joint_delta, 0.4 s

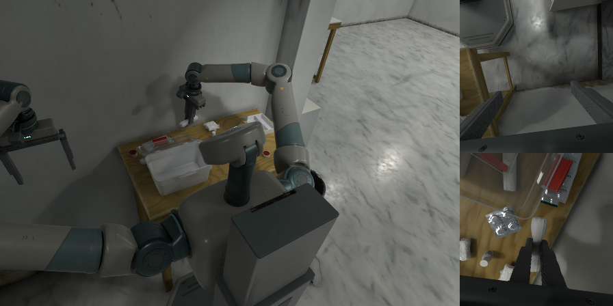R joints 118 28 -114 88 -71 74 -53, 693 -150 99, 15 4 -99, 94 29 16, 15. L joints 157 65 -128 110 122 -105 41, 435 428 247, 0 0 -100, 0 100 0, 128. Torso joints 457. Base. Camera -324 303 903, 61 -43 -67, -51 -86 9

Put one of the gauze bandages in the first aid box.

R530480554533549556365499 L500500500500500501500500 B500500500
